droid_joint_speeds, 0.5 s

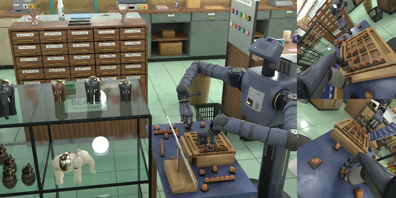R joints 79 77 -91 121 106 -51 -42, 402 -236 814, 0 0 -100, 23 97 0, 8, tips 14 35 124, 24 57 126, 6 59 125, -10 40 63, -21 39 57. L joints 84 48 -81 98 111 -66 -44, 511 126 889, 3 -1 -100, -1 100 -2, 25, tips 15 -27 124, 24 -67 126, 6 -67 125, -10 -40 66, -21 -39 59. Torso joints 575. Camera 1412 1379 1828, -38 -83 -41, -91 42 0

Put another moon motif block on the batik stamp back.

[0.26, -0.28, 0.06, -0.03, 0.29, -0.35, -0.21, 1.00, 0.000, 0.000, 0.000, 0.000, -0.002, 0.000, 0.000, -0.002, 0.001, 0.000, 0.002, -0.009, -0.001, 0.001, -0.006, 0.00, 0.00, 0.00, 0.00, 0.00, 0.00, 0.00, 0.74, 0.000, 0.000, 0.000, 0.000, 0.000, 0.000, 0.000, 0.000, 0.000, 0.000, 0.000, 0.000, 0.000, 0.000, 0.000, 0.001]
